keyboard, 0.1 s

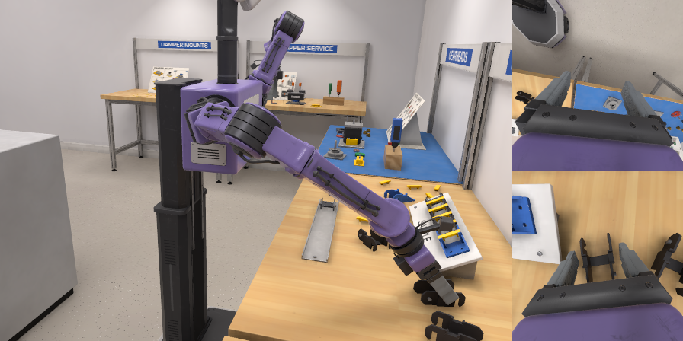R 419 500 777, 65 76 0, 0 0 -100, 75. L 78 232 1881, 0 100 0, 22 0 97, 94. Base. Camera 537, 1 30 95, 100 -2 0

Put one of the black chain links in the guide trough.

-
